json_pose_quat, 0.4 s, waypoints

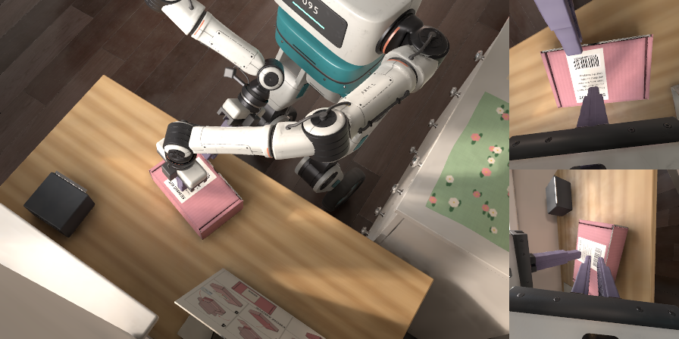R 465 8 111, 74 -3 -67, -67 2 -75, 14. L 567 20 91, 5 -5 -100, 4 100 -5, 0. Base. Camera 786 477 1338, -28 -27 -92, -73 68 2
{"right": {"position": [0.465, 0.008, 0.111], "rotation": [0.282, -0.633, 0.658, -0.295], "gripper": 0.014}, "left": {"position": [0.567, 0.020, 0.091], "rotation": [0.028, 0.020, 0.999, -0.025], "gripper": 0.000}, "base": [0.000, 0.000, 0.000]}

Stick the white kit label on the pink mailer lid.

{"right": {"position": [0.447, -0.067, 0.152], "rotation": [0.219, -0.659, 0.683, -0.229], "gripper": 0.051}, "left": {"position": [0.541, 0.022, 0.071]}}
